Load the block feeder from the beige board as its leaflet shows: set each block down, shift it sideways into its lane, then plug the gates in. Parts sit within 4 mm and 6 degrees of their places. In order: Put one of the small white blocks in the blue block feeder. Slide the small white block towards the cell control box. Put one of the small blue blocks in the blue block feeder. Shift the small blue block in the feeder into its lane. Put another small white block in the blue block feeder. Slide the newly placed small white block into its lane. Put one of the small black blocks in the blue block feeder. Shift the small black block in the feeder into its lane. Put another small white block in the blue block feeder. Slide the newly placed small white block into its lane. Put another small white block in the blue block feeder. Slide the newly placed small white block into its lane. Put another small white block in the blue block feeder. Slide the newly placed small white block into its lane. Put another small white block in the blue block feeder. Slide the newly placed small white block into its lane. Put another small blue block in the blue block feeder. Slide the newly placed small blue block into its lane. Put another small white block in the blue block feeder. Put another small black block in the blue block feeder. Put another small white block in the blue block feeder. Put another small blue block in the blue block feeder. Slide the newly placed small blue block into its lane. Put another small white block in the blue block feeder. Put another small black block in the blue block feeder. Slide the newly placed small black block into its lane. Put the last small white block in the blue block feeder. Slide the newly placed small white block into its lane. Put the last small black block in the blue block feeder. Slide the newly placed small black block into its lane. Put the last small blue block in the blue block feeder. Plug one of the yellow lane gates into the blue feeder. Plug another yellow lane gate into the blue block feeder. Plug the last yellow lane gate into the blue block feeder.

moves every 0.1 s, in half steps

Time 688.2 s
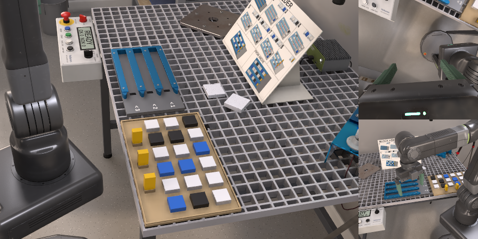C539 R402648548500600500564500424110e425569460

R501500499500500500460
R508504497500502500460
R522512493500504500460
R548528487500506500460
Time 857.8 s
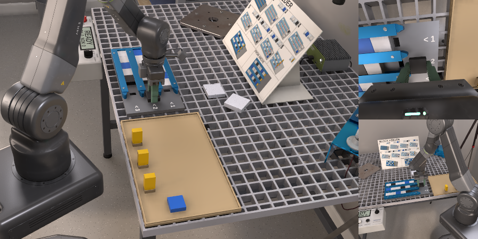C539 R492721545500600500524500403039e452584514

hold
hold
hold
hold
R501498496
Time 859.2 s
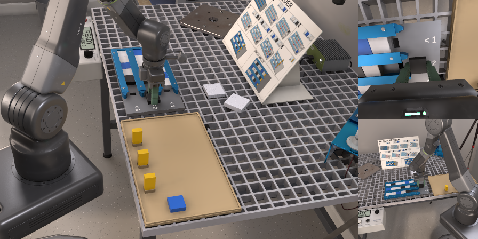C539 R492723545500600500524500403039e453586516

hold
hold
R499500499
hold
R497498506504500501500
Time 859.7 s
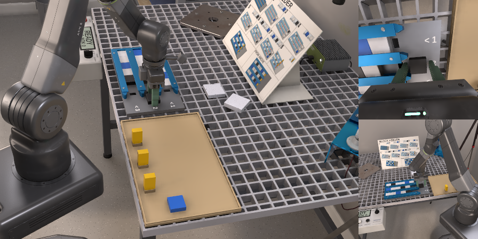C539 R492723545500600500524500403052e453586516

R495496514509500502500
R491492527517500505500
R489490539524500506500
R489488542526500505500
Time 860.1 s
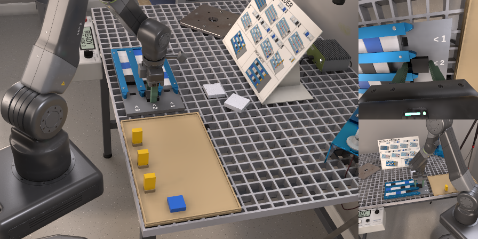C539 R490722551497599512523512404052e453585515

R489490542523500505500
R488492546517500505500
R487496550510500504500
R488498540
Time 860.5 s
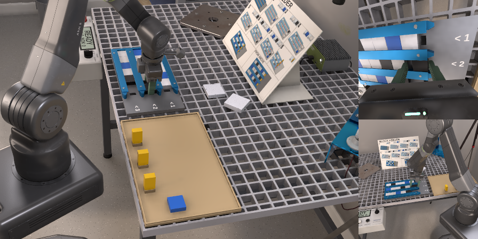C539 R488721561494597524523525406052e452585515

R493498523
R496498510
hold
hold
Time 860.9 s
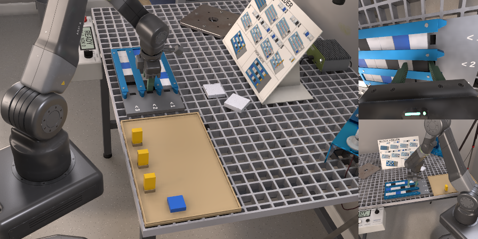C539 R487721564494597524523525406052e452586517

R501488493499500499500
R503476481496500499500
R507470457493500499500
R513472433491500498500
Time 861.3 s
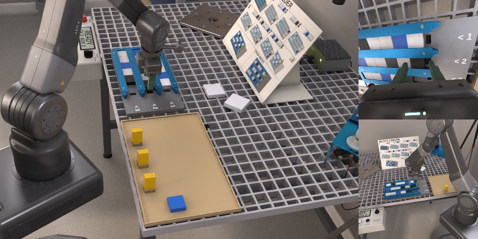C539 R488718562495597522523523405052e450583513

R516484412494500497500
R517494399494500497500
R518500394493500499500
R521502394
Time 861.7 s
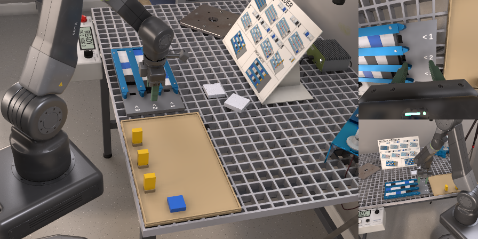C539 R491715540496599517523517404052e451579503

R521502394496500499500
R519502393494500497500
R518502394494500497500
R518502394493500499500
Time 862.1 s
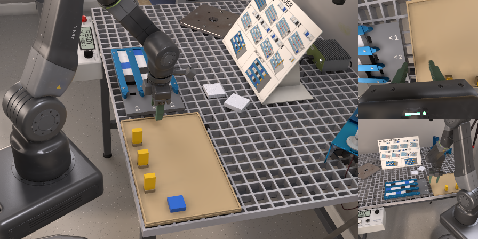C539 R496715517497599514524514404052e453577493

R518502394493500499500
R521502394494500497500
R521502394494500497500
R519502396493500499500
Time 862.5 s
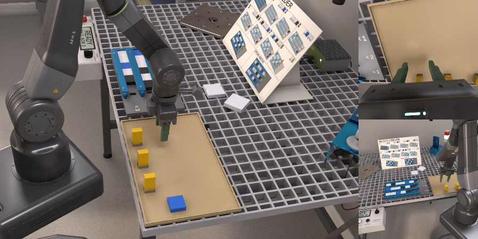C539 R500716494498599510524511403052e457576484

R518504394491500498500
R518504394
R519502393493500499500
R521502394493500499500
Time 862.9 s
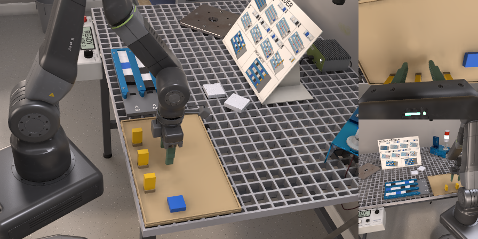C539 R504717471498600506524507403052e461577475

R519502396491500498500
R519502396
R520502399494500497500
R518502406493500499500
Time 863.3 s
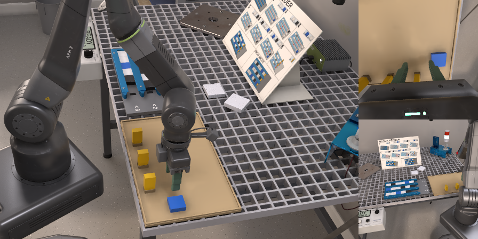C539 R508717451499600503524503403052e465578466

R514500429
R509502454496500499500
R505500477
hold
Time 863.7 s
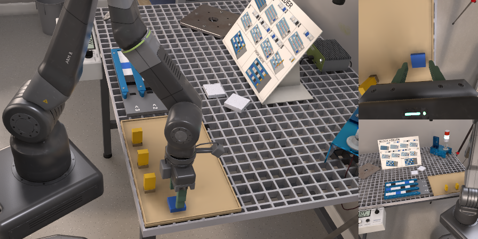C539 R510717437500600500524500403052e468580461

hold
hold
hold
hold
R499500504
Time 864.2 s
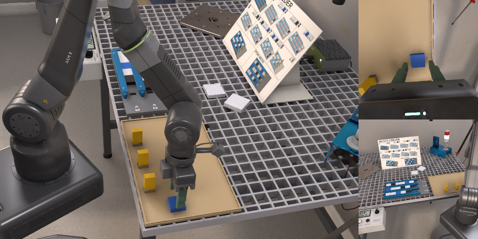C539 R511717437500600500524500403052e468580461

hold
hold
hold
R497512500
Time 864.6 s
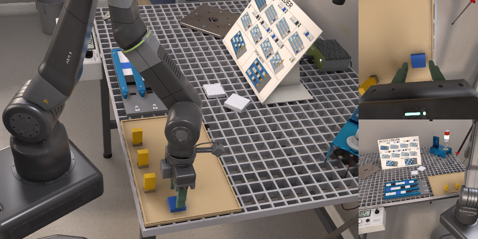C539 R511718438500600500524500403052e468580461

R497524500
R499530501
R499528501
R499520501
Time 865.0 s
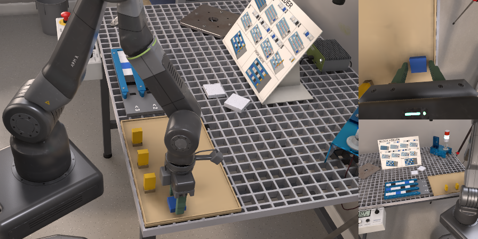C539 R511723438500600500524500403052e474583460

R497510500
hold
hold
R499498501500500500460
R499498501500500500460
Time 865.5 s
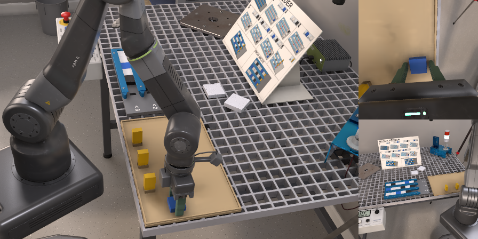C539 R510725438500600500524500403052e475584460

R499498501500500500460
R499500501500500500460
R499496501
R499484501
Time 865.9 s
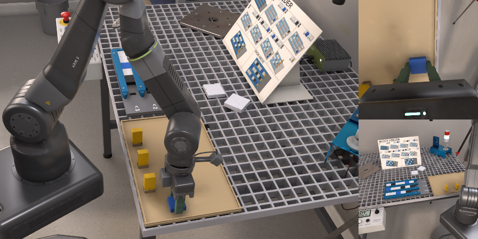C539 R510725438500600500524500403039e475583460

R497470506
R490466529
R483472555
R477484582
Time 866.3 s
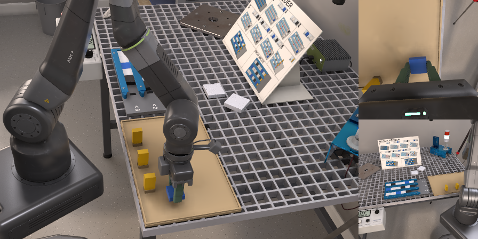C539 R509719444500600500524500403039e468579464

R472494599
R469498608
R470498610
R468500609
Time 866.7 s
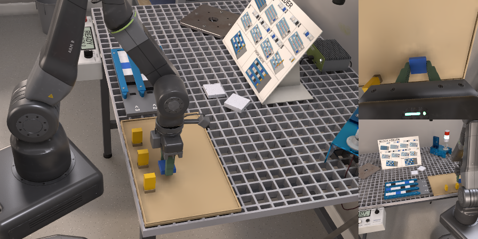C539 R503718466500600499524499403039e461577475

R468500609
R465500609
R464500608
R462500606
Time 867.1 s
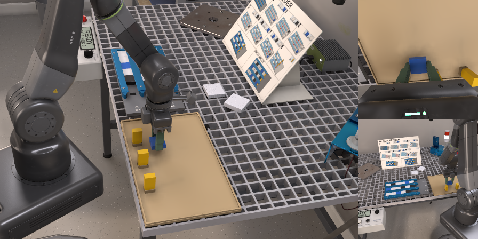C539 R496718489500600499524499403039e455576486

R461500608
R461500608
R459500607
R459500607
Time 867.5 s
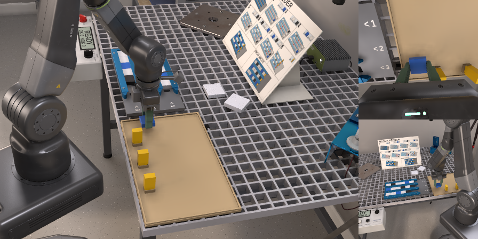C539 R489718510500600499524499403039e449577497

R461500605
R462504604
R466510596
R477514576
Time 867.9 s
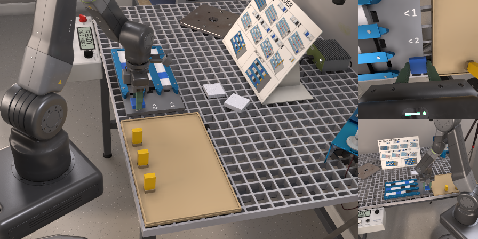C539 R479719535500600499524499403039e444579507

R487512550
R495506523
hold
hold
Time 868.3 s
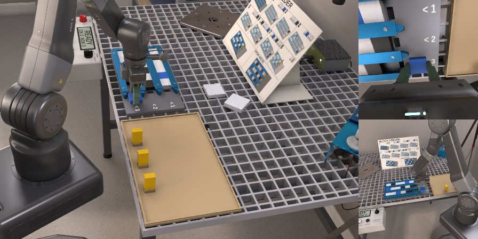C539 R478721541500600500524500403039e444581512

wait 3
R500500497
hold
R500498497
hold
hold
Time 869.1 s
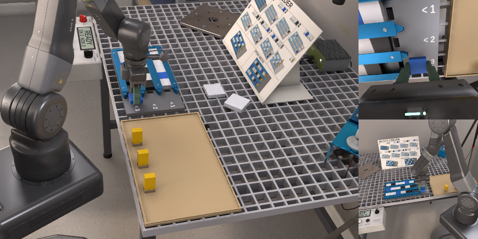C539 R478721541500600500524500403039e444581512

R499506499
R499512499
R500512500
R500506500500500500513
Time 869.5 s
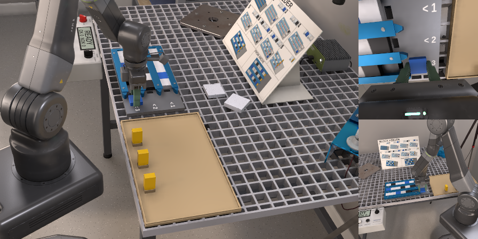C539 R478723541500600500524500403039e445582513

hold
hold
hold
hold
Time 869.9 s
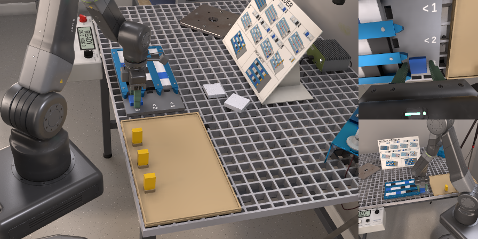C539 R478723541500600500524500403052e445582514

R497498506504500501500
R495496514510500501500
R493494529519500503500
R489492539524500506500
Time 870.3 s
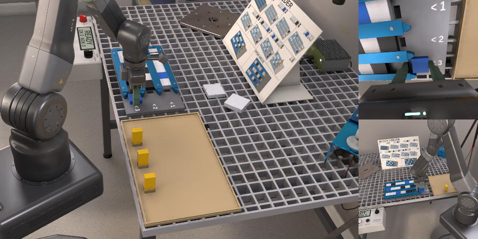C539 R477722546498600510524510403052e445582513

R489490542524500506500
R489490542523500505500
R488492546517500505500
R487494550510500504500
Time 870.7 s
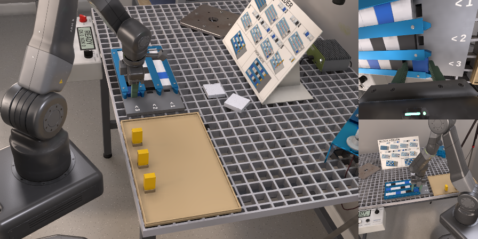C539 R475721555495597523523524406052e445581512

R489498539
R493498523
R496500510
hold
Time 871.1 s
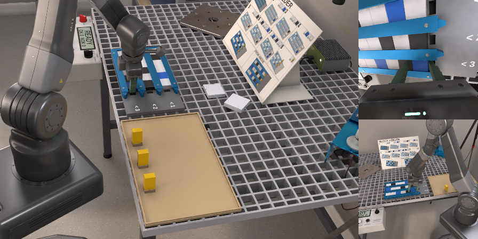C539 R473721561494597524523525406052e444582515

hold
hold
R501486493499500499500
R502476483496500499500
R505468459491500498500
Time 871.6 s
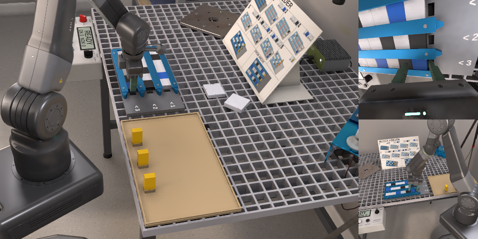C539 R473719560494597524523524406052e443581512

R510468436490500496482
R510474415490500496500
R513484403489500498500
R514490396490500499500
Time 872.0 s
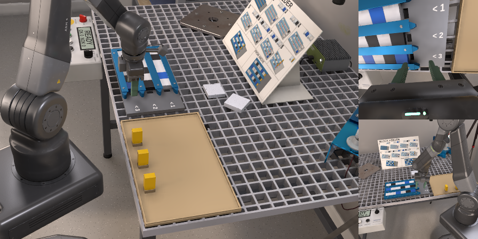C539 R476713543497599516523516404052e441576501

R514490396490500499500
R514490396490500496500
R514492396490500496500
R511492396489500498500
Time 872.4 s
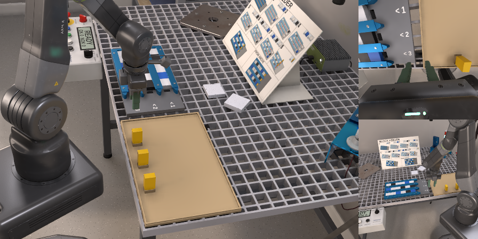C539 R479711520498600509524510403034e439573490

R512490398489500498500
R513490400489500498500
R513492409490500496500
R508494432
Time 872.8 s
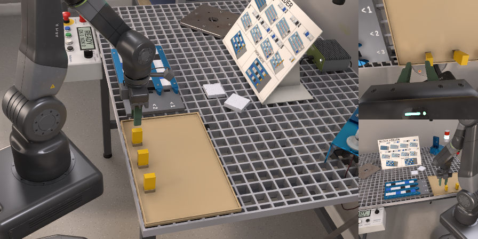C539 R481709499500600502524502403034e437571481

R504496457496500499500
R502498480496500499500
R503500494
hold
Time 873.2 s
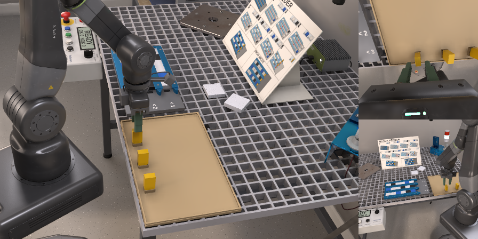C539 R482708494500600500524500403034e436571479

R500500500
R500502500
R500514500
R499528501
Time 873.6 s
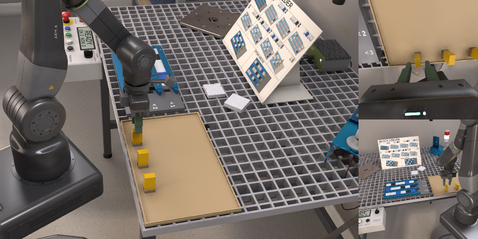C539 R482711494500600500524500403034e438571480

R499534501
R500530500
R500522500
R500512500
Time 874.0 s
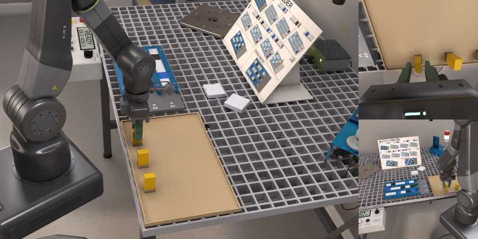C539 R482717494500600500524500403034e445573486

hold
hold
R499500499500500500466
hold
hold
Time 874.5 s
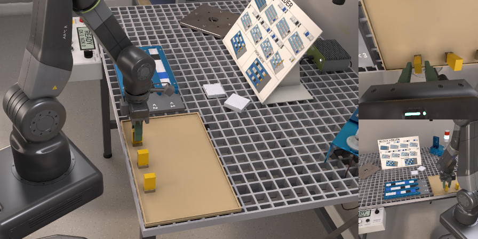C539 R482717494500600500524500403032e446573486

hold
hold
hold
R500496500
R500484500
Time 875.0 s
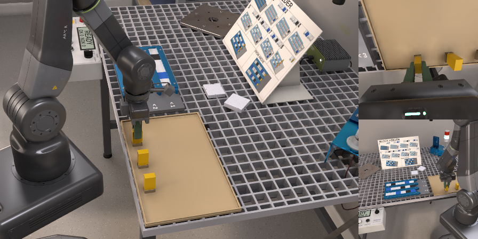C539 R482717494500600500524500403015e445573486

R500472503
R505464515
R511464535
R523476561
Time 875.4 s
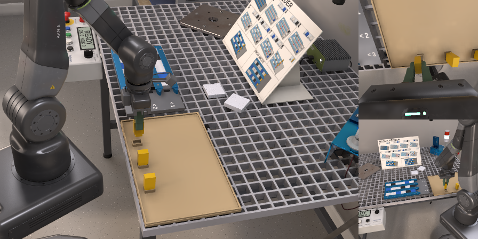C539 R483710497500600500524500403015e439571482

R532488584
R535496595
R534500596
R534500596
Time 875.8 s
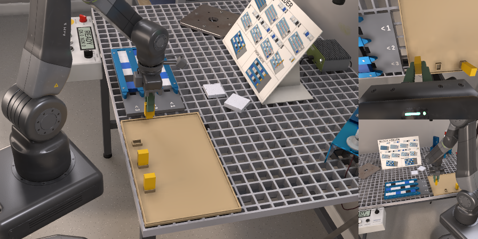C539 R490708514500600499524499403015e444574492

R535500595
R535500595
R535500595
R534498591
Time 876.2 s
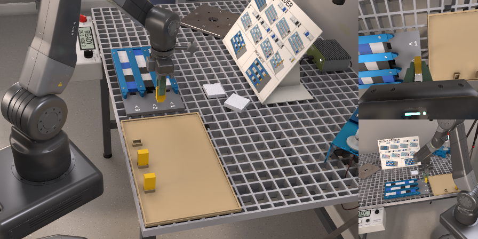C539 R499708538500600499524499403015e450579503

R529500586
R519508577
R510514566
R502516548
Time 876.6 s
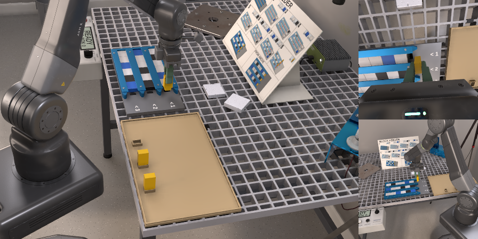C539 R504710555500600499524499403015e454585514

R496514531
R495508514
hold
hold
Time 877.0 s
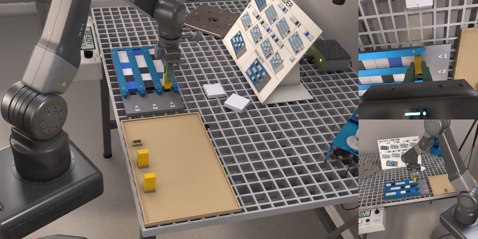C539 R503712559500600500524500403015e455587517

hold
R499508499
R497516497
R498516496
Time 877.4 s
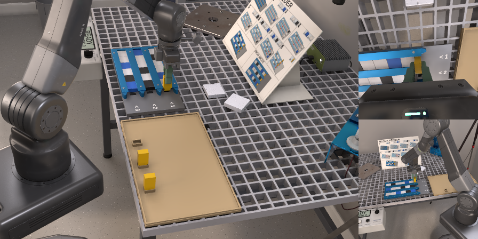C539 R503715559500600500524500403015e455588518

R500512497
R499512499
R499514499
R499512499
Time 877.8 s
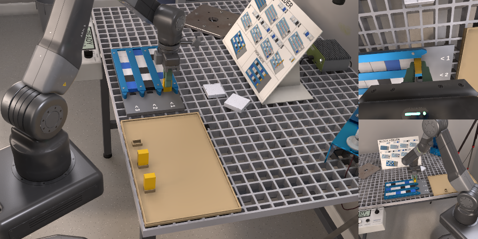C539 R503718559500600500524500403015e456589520

R500508497
R500506497
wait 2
R499506499500500500519
hold
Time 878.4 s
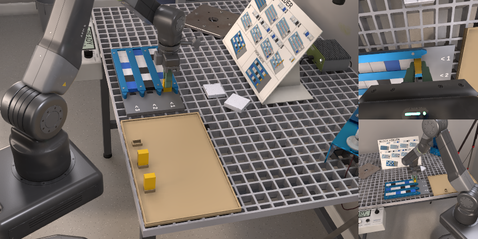C539 R503718559500600500524500403015e457589520

hold
hold
R500498497
hold
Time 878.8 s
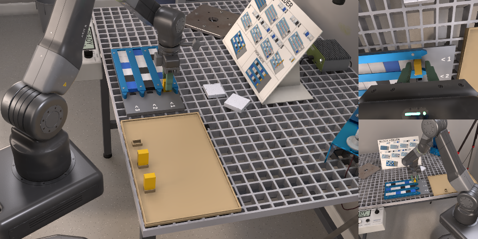C539 R503719559500600500524500403034e457590521

R499488499
R499474499
R498462493
R498458485
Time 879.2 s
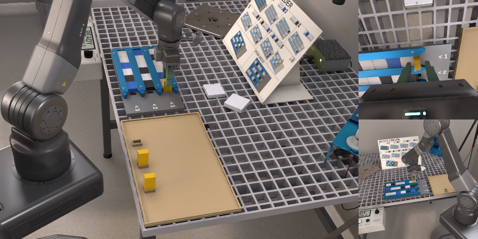C539 R503714559500600500524500403034e455587518

R494466462
R487480428
R483492403
R481496393
